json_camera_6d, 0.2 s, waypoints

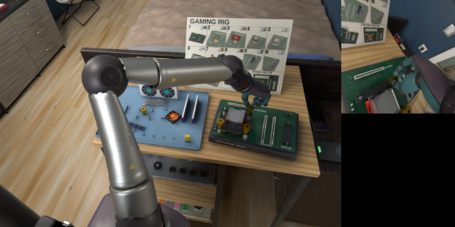R 287 -31 887, 9 67 74, 94 -30 16, 10, tips 16 35 124, 24 60 125, 7 60 125, -10 40 66, -21 39 60. Base. Camera 774, -8 -68 -73
{"arm": {"position": [0.287, -0.031, 0.887], "rotation": [-0.322, -0.679, 0.659, 0.942, -0.296, 0.156], "gripper": 0.010, "thumb": [0.016, 0.035, 0.124], "index": [0.024, 0.060, 0.125], "middle": [0.007, 0.060, 0.125], "ring": [-0.010, 0.040, 0.066], "little": [-0.021, 0.039, 0.060]}, "base": [0.000, 0.000, 0.000]}

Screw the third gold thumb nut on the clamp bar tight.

{"arm": {"position": [0.285, -0.025, 0.890], "rotation": [-0.257, -0.697, 0.669, 0.963, -0.243, 0.117], "gripper": 0.013, "thumb": [0.016, 0.034, 0.124], "index": [0.024, 0.060, 0.125], "middle": [0.007, 0.064, 0.128], "ring": [-0.010, 0.040, 0.066], "little": [-0.021, 0.039, 0.060]}, "base": [0.000, 0.000, 0.000]}
